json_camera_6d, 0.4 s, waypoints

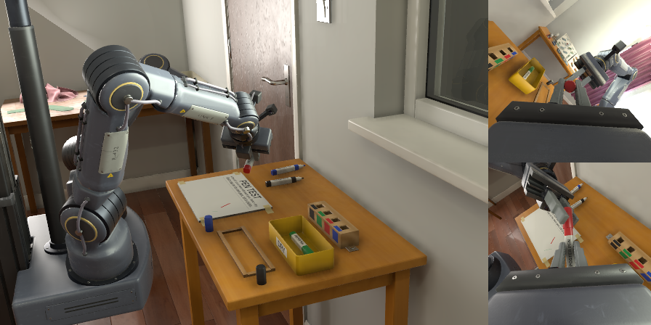R 19 -19 1369, 13 39 91, 97 14 -19, 16. L 34 -51 1422, 18 32 -93, -64 -68 -36, 20. Base. Camera 645, -6 -94 -34
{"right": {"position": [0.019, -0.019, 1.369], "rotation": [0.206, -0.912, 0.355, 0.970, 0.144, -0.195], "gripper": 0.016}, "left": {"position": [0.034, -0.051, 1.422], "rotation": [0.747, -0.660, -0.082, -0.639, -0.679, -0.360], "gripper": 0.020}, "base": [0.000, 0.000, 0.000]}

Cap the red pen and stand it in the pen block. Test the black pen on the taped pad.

{"right": {"position": [0.018, -0.022, 1.372], "rotation": [0.197, -0.921, 0.335, 0.971, 0.136, -0.198], "gripper": 0.000}, "left": {"position": [0.032, -0.048, 1.416], "rotation": [0.750, -0.653, -0.107, -0.642, -0.679, -0.356], "gripper": 0.000}, "base": [0.000, 0.000, 0.000]}
